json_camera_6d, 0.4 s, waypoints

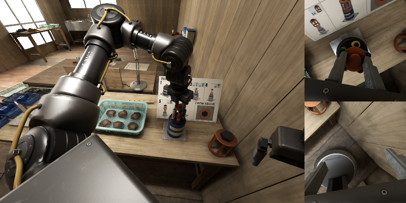R 302 155 238, 30 72 62, 78 19 -60, 110. L 145 17 574, 23 57 79, 70 46 -54, 32. Head 40 41. Camera 632, 0 -76 -65
{"right": {"position": [0.302, 0.155, 0.238], "rotation": [0.548, -0.666, 0.507, 0.780, 0.188, -0.596], "gripper": 0.110}, "left": {"position": [0.145, 0.017, 0.574], "rotation": [0.674, -0.679, 0.291, 0.701, 0.462, -0.544], "gripper": 0.032}, "head": [0.700, 0.712]}

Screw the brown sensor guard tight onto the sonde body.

{"right": {"position": [0.302, 0.155, 0.238], "rotation": [0.548, -0.665, 0.507, 0.780, 0.189, -0.597], "gripper": 0.110}, "left": {"position": [0.147, -0.004, 0.555], "rotation": [0.659, -0.691, 0.296, 0.713, 0.449, -0.539], "gripper": 0.070}, "head": [0.700, 0.712]}
